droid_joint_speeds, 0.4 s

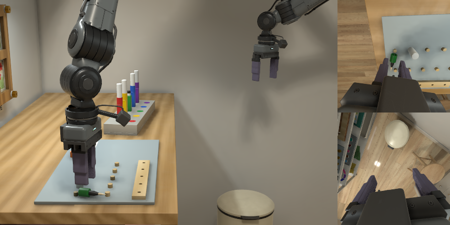R joints -58 12 -3 123 -8 -64 29, 80 -251 140, 0 0 -100, -17 -99 0, 94. L joints 2 67 -113 44 21 20 134, -20 714 57, 0 0 -100, 47 -89 0, 29. Torso joints 695. Base. Camera -761 1309 437, 63 -74 -25, -76 -65 0

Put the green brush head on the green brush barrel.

[0.00, 0.00, 0.01, 0.00, -0.01, 0.00, 0.00, 0.00, 0.00, 0.00, 0.00, 0.00, 0.00, 0.00, 0.00, 0.69, 0.000, 0.000, 0.000, 0.000]
